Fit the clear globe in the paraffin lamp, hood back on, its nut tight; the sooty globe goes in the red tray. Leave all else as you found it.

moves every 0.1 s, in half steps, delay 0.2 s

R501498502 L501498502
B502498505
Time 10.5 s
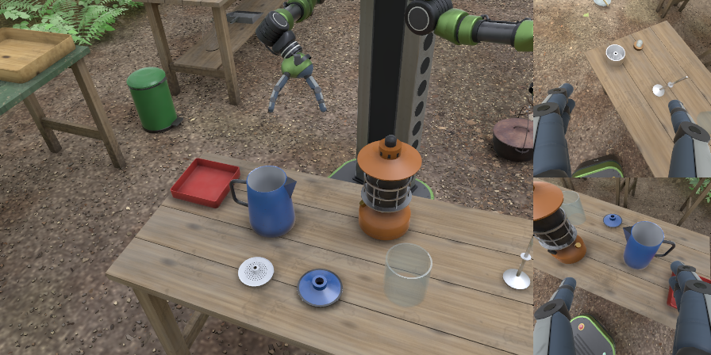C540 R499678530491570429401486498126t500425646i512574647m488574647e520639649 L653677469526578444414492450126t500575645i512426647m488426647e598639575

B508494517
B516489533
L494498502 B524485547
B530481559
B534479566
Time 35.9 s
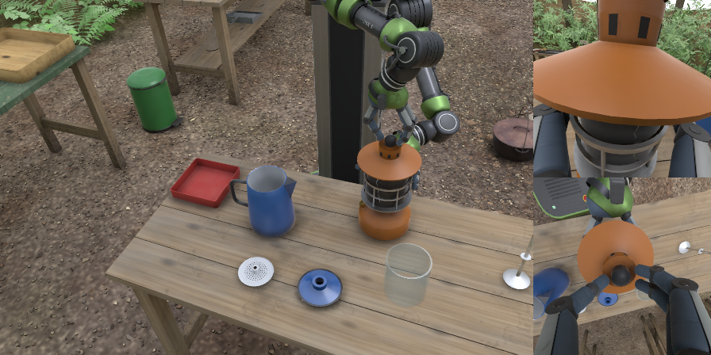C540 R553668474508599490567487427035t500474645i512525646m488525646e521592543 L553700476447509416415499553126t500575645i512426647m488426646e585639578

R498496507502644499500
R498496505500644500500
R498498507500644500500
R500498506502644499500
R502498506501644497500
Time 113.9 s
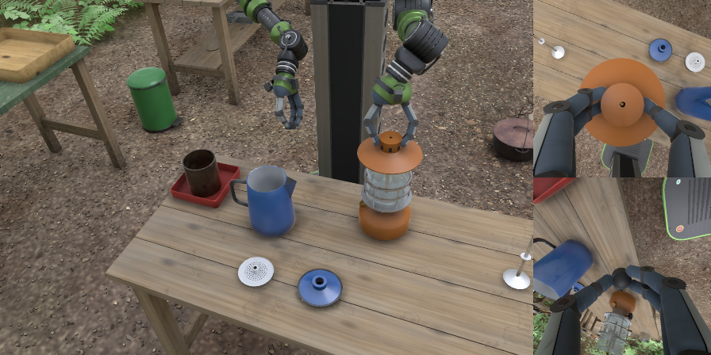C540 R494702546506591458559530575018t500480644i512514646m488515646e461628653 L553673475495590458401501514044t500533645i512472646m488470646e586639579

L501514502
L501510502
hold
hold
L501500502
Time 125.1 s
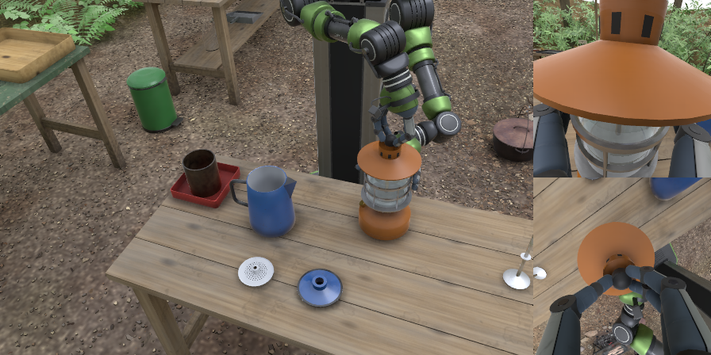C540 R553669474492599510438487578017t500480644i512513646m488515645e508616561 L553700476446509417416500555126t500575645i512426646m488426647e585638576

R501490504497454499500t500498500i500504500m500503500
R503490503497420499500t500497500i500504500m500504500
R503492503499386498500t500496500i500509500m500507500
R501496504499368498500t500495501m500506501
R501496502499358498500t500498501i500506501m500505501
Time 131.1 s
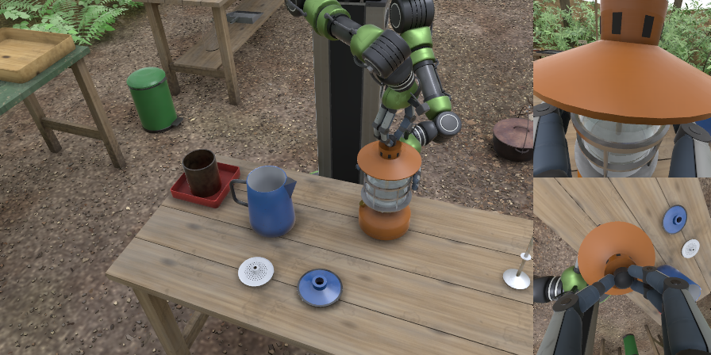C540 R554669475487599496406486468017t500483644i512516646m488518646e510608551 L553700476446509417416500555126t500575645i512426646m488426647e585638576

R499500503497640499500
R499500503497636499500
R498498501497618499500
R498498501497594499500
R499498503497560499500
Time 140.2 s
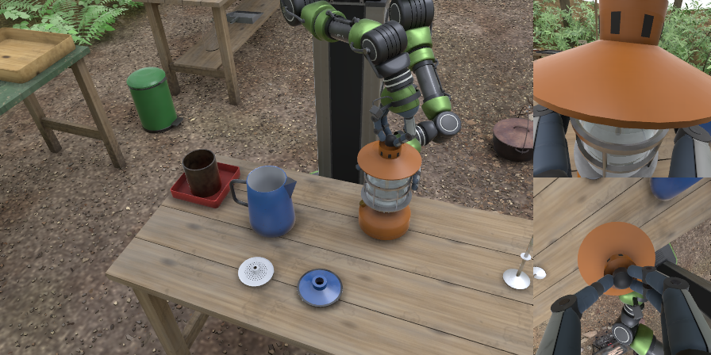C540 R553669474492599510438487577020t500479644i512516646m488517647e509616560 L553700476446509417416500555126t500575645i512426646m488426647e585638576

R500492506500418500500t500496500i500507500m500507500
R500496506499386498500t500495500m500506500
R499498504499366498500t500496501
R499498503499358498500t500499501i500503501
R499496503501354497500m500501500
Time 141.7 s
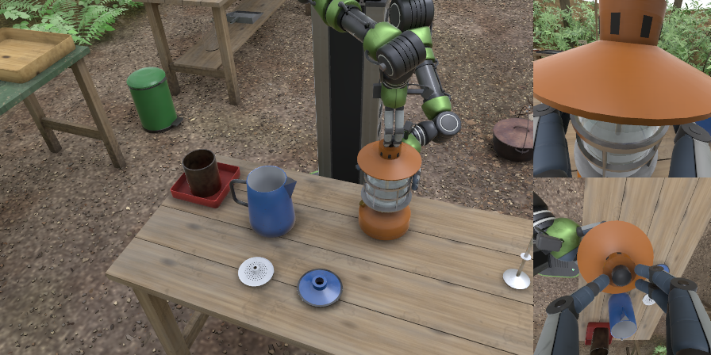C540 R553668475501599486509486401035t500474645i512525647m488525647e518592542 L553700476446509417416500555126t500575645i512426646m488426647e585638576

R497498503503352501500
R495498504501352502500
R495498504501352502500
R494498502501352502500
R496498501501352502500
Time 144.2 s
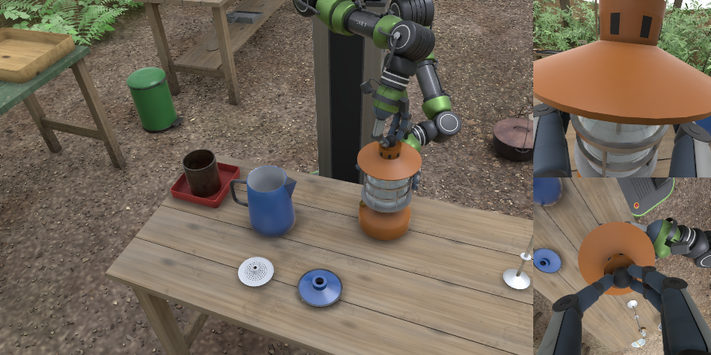C540 R552669474511599508583487555017t500482644i512516646m488517646e517608555 L553700476446509417416500555126t500575645i512426646m488426647e585638576

R499500504500630500500
R499500504501636502500
R498500505501640502500
R498500507501640502500
R498500507501640502500
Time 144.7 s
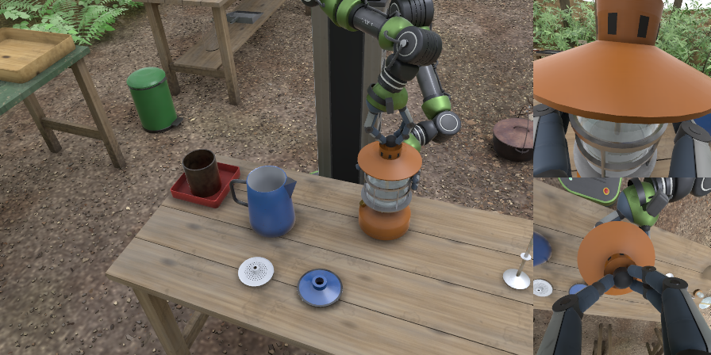C540 R553670475513599497597487478017t500482644i512516646m488517646e521597547 L553700476446509417416500555126t500575645i512426646m488426647e585638576

R498500507500640500500
R498500507500642500500
R500500506502642499500
R499500504502642499500
R499500504502640499500
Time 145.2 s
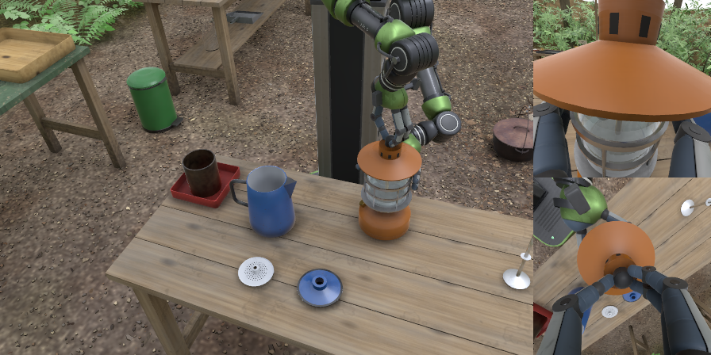C540 R553670475503599487525486404017t500482644i512516646m488517646e519589541 L553700476446509416416500555126t500575645i512426646m488426647e586638576

R499500504500640500500
R501500504499640498500
R499500503499642498500
R499500503499642498500
R499500503499642498500
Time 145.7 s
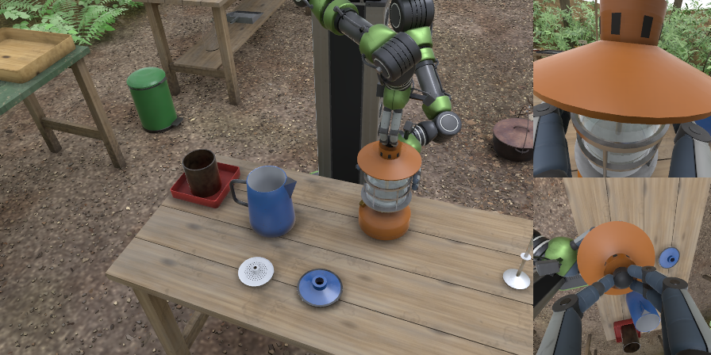C540 R553670475491599489442486420017t500482644i512516646m488517646e513600546 L553700476446509417416500555126t500575645i512426646m488426647e586638576

R501500502499642498500
R499500503499642498500
R498500501499642498500
R498500501497640499500
R499498503497638499500
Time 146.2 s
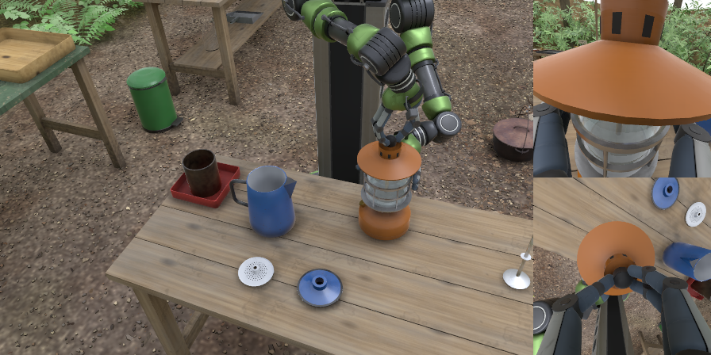C540 R553670475486599502401486506017t500482644i512516646m488517646e509611554 L553700476446509417416500555126t500575645i512426646m488426647e585638576

R499498503497620499500
R499498503497596499500
R501496502497560499500
hold
R499496504498512501500
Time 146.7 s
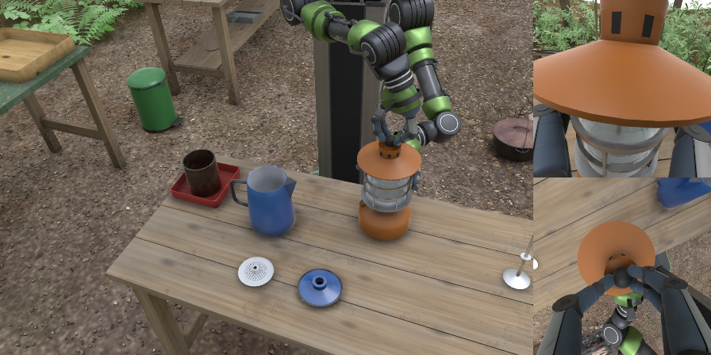C540 R553670474491599511434486574017t500482644i512516646m488517646e509616560 L553700476446509417416500555126t500575645i512426646m488426647e585638576

hold
hold
hold
Rt500513495i500490496m500490496
R499496504500498500500t500499500i500499500m500499500
R499494504500496500500t500499500i500501500m500501500
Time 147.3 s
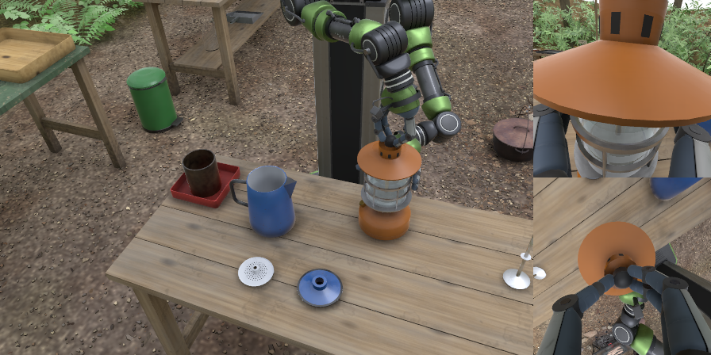C540 R553670474492599510438487577018t500481644i512516646m488517646e509616560 L553700476446509417416500555126t500575645i512426646m488426647e585638576

R499492504500490500500t500498500i500502500m500503500
R501492504500462500500t500498500i500503500m500504500
R499492504500428500500t500495500i500508500m500507500
R500496506500396500500t500494500
R499496504499374498500t500496500i500505500
R499498504501364497500t500499500
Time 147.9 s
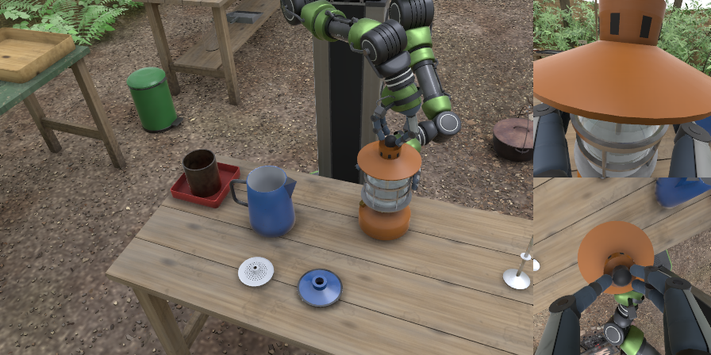C540 R553669475489599508421486559029t500476645i512522647m488523646e509615559 L553700476446509417416500555126t500575645i512426646m488426647e585638576

R499498504501360497500
R499498504501358497500
R500496506501358497500
R500496506501358497500
R498496507501360497500
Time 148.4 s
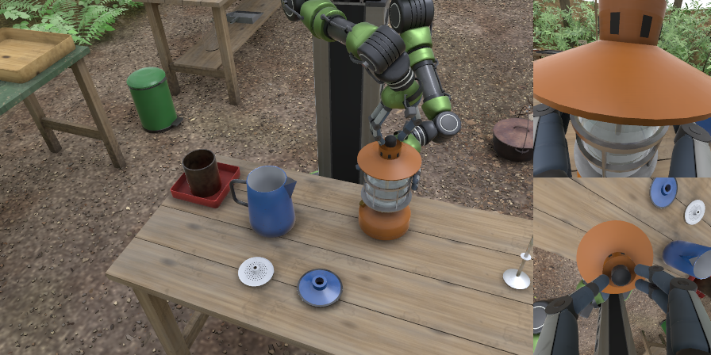C540 R553669475486599496406486469035t500473645i512525647m488525646e510607550 L553700476446509417416500555126t500575645i512426646m488426647e585638576

R498498505501360497500
R498496505502360499500
R498496505502358499500
R496496506502358499500
R496496506502358499500
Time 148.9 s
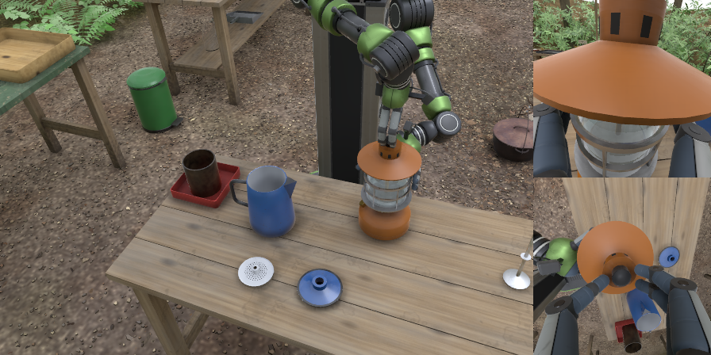C540 R553669475498599486485486402035t500474645i512525647m488525646e516594543 L553700476446509417416500555126t500575645i512426646m488426647e585638576

R496498506503358501500
R496496506501358502500
R495496504501360502500
R495498504500360500500
R497498503501358502500
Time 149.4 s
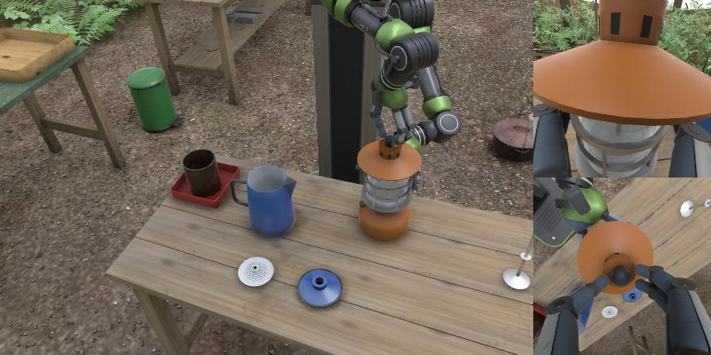C540 R553668475510599491575486435035t500474645i512525647m488525646e521592543 L553700476446509417416500555126t500575645i512426646m488426647e585638576

R497498503501358502500
R499498503501358502500
R496498501501358502500
R496500501499362503500
R496502501498380501500
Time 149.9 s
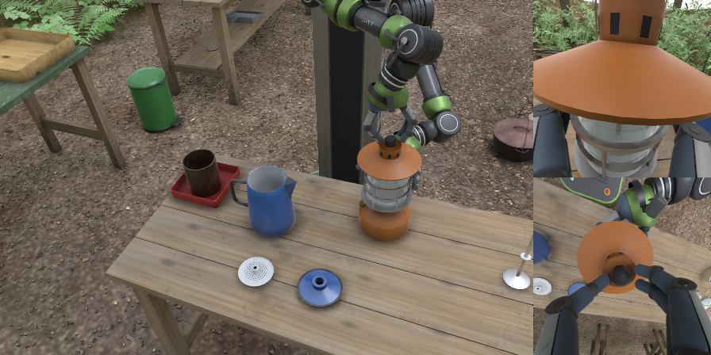C540 R553668475513599505595486529035t500474645i512525647m488525646e519604552 L553700476446509417416500555126t500575645i512426646m488426647e585638576

R499504503498404501500
R499504503498440501500
hold
R499500503
hold
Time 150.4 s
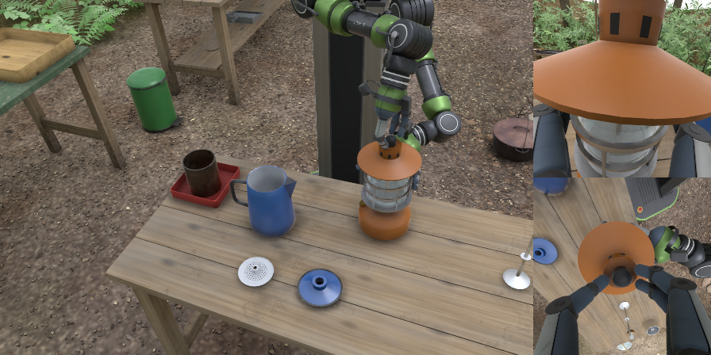C540 R553669474507599510561487578035t500474645i512525647m488525646e516611558 L553700476446509417416500555126t500575645i512426646m488426647e585638576

hold
hold
Rt500504500i500494499m500495500
hold
R499498503500502500500i500495500
Rt500504500i500496500m500495500
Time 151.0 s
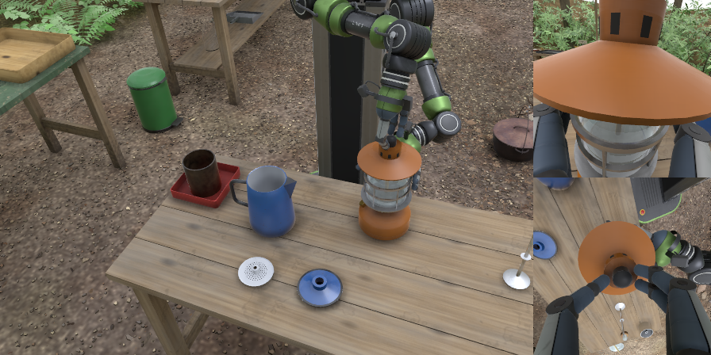C540 R553669474507599510559488579029t500476645i512522646m488522646e516611558 L553700476446509417416500555126t500575645i512426646m488426647e585638576

R499498503500502500500i500496500m500495500
R499498503500502500500t500504500i500495500
Rt500499500m500498500
R497498503500508500500t500504499i500497499m500496499
R497498503500526500500t500514495i500490496m500489496
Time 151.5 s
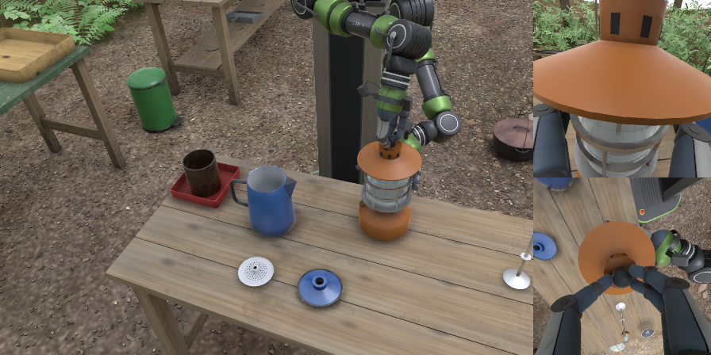C540 R553669474507599510561487579022t500479645i512517647m488518647e516611558 L553700476446509417416500555126t500575645i512426646m488426647e585638576

R497500503500552500500t500524489i500483492m500482492
R498502505500588500500t500525488i500482492m500480491
R496500506498616501500i500481492m500480492
R496500508498634501500
R496500508500640500500
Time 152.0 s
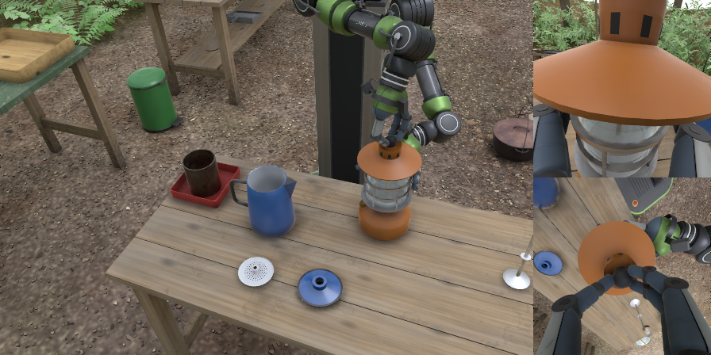C540 R552670474511599506587487547017t500482644i512516646m488517646e518606554 L553700476446509417416500555126t500575645i512426646m488426647e585638576

R498500507501642502500m500480492
R498500507501644502500
R498500507501644502500
R498500507501644502500
R500500506502644499500
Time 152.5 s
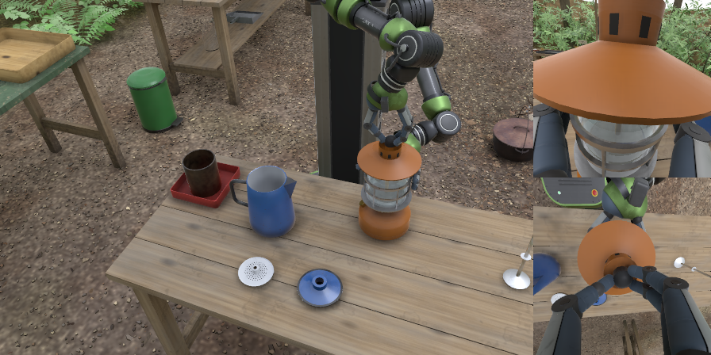C540 R553670475511599493587487452017t500482644i512516646m488516646e521593544 L553700476446509416416500555126t500575645i512426646m488426647e585638576

R500500506502646499500
R500500506502646499500
R500500506500644500500
R501500504499644498500
R501500504499644498500
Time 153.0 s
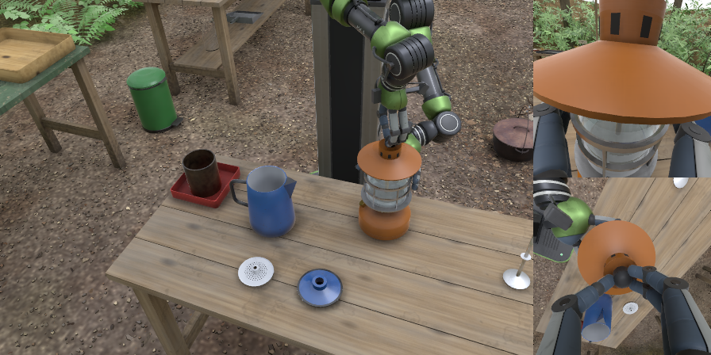C540 R553670475498599487494487401017t500482644i512516646m488516646e518590541 L553700476446509417416500555126t500575645i512426646m488426647e585638576

R501500504499646498500
R501500502499646498500
R501500502499646498500
R501500502499646496500
R499500503497646497500
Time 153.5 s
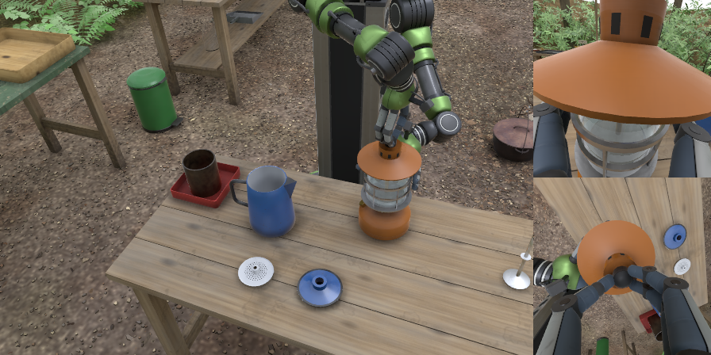C540 R553670475488599493418486445017t500482644i512516646m488516646e511604548 L553700476446509417416500555126t500575645i512426646m488426647e585638576

R498500501497646499500
R498500501497644499500
R500500500497640499500
R500498500496624499500
R500498500496600499500
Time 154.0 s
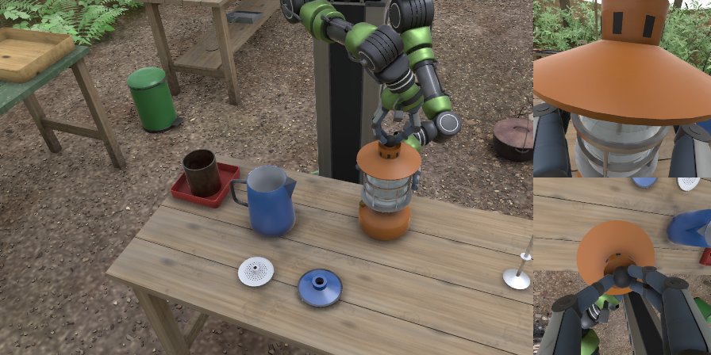C540 R553670475488599508414486550017t500482644i512516646m488516646e508614557 L553700476446509417416500555126t500575645i512426646m488426647e585638576

R498496501496564499500
hold
hold
hold
hold
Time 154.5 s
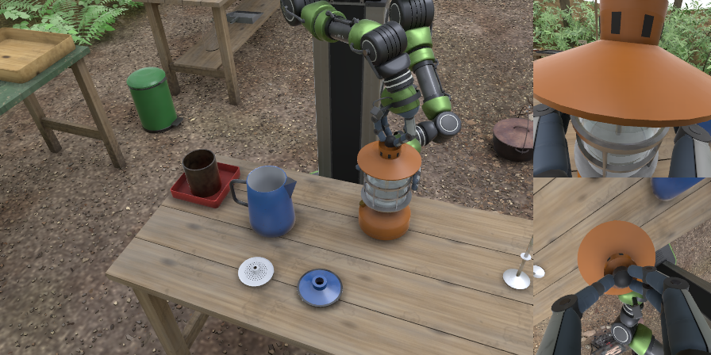C540 R553670474492599511438487577017t500482644i512516646m488516646e509616560 L553700476446509417416500555126t500575645i512426646m488426647e585638576

hold
Rt500512496i500490497m500490497 Lt500495500i500505500m500505500
R499496504500498500500t500499500i500499500m500499500
R499494504500494500500t500499500i500501500m500501500 Lt500495500i500505500m500504500
R499494504498486501500t500498500i500503500m500503500 Lt500495500i500505500m500504500
R499492504497456499500t500498500i500504500m500504500 Lt500495500i500505500m500504500
R499494504497420497500t500496500i500507500m500507500 Lt500495500i500505500m500504500
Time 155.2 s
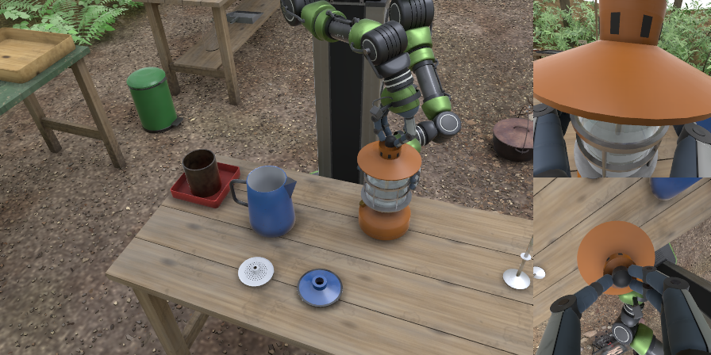C540 R553669475492599510436487576022t500478645i512518646m488518646e509616560 L553700476446509417416500555119t500569646i512432647m488432647e585638576

R498496505498388494500t500494500m500506500 Lt500501500i500504500m500504500
R499498504498368494500 Li500504500m500504500
R499498503499358492500t500499501 Li500504500m500499500
R501496502499354492500i500501500m500501500 Li500504500
R499498503501354491500 Li500505500
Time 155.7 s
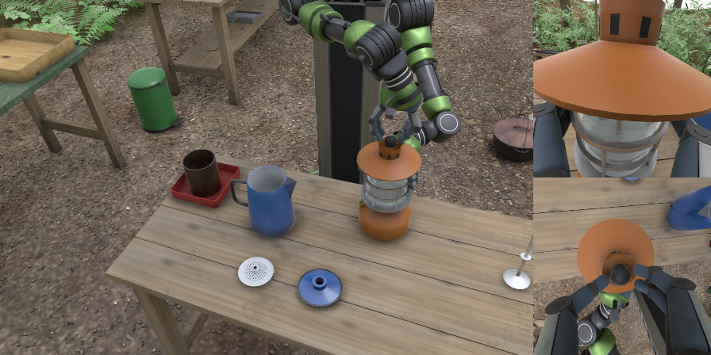C540 R553669475489599503403488523035t500473645i512524646m488524647e508613556 L553700476446509416416500554113t500568645i512439647m488437647e585638576

R499498504503358490500 Li500505500
R499502504505376492500 Li500500499
R500504506504400494500 Lt500492502i500504501m500505501
R498502505503436497500 Lt500485503i500510501m500510502
R498500507 Lt500481503i500515502m500514502
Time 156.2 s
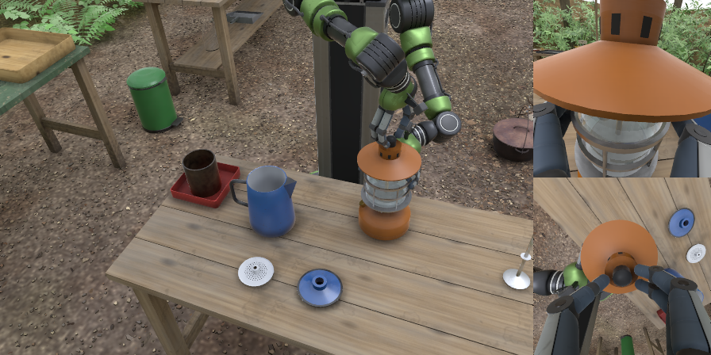C540 R553670475496600496431494428034t500474646i512525646m488525647e511599544 L553700476446509417416500555112t500568646i512442646m488436647e585638576

Lt500482503
R499498504500496500500 Lt500481502i500515501
Li500516501
hold
hold
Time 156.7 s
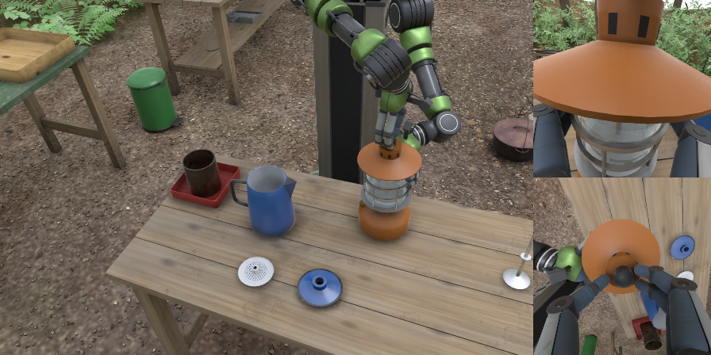C540 R553670475497600496443495418034t500474646i512525646m488525647e513595542 L553700476446509417416500555106t500565646i512443647m488440647e585638576

hold
R498498501500502500500t500505500i500496500m500496500
Rm500495500
Rt500505500i500495500m500495500
R498498501500502500500t500505500i500495500m500495500
